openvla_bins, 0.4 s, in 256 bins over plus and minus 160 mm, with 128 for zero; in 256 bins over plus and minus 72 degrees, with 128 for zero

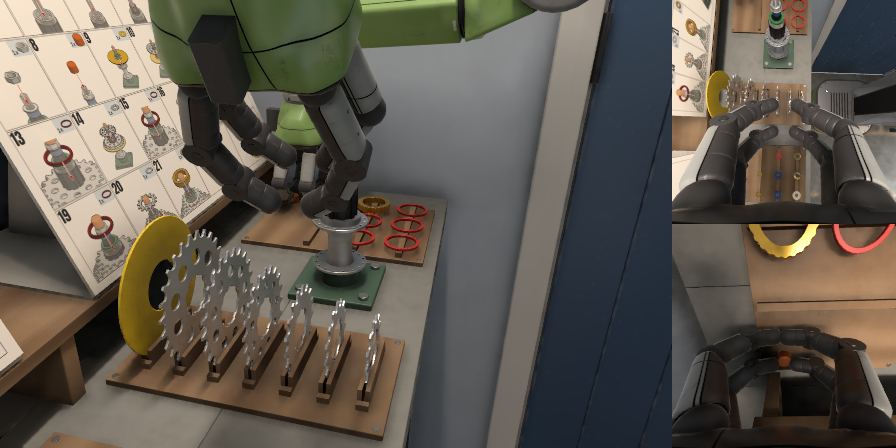R -47 -33 801, -2 91 41, -25 39 -89, 0, tips 19 -9 127, 18 4 126, -18 13 130, -18 -13 130. L -24 -31 338, 11 57 81, 97 11 -21, 12, tips 18 14 147, 18 -14 146, -18 -14 146, -18 14 146. Base. Camera 300, 2 -91 -41

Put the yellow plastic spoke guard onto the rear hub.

129 108 117 128 128 128 8 128 125 130 128 134 132 128 133 131 128 123 131 86 136 142 128 128 128 25 128 128 128 128 128 128 128 128 128 128 128 128 128 128 128
